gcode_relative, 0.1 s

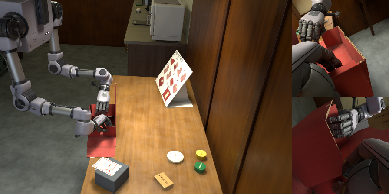R 470 -113 835, 50 42 -76, -24 91 35, 0, tips 15 39 123, 21 50 125, 5 53 124, -12 56 121, -28 49 109. L 355 72 816, -13 -26 -96, -28 94 -21, 49, tips 15 -17 124, 24 -80 126, 5 -82 125, -14 -81 122, -34 -76 109. Base. Camera 878 -1340 1763, -14 86 -49, 98 18 5

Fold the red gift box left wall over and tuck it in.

T2 G91 G1 X-1.0 Y0.4 Z-0.9 A0.9 B1.0 C0.2 S37.3
T2 M100 (thumb) 0.7 -14.8 -2.0
T2 M100 (index) -1.0 7.2 0.3
T2 M100 (middle) 0.0 4.0 0.0
T2 M100 (ring) -0.1 1.2 -1.1
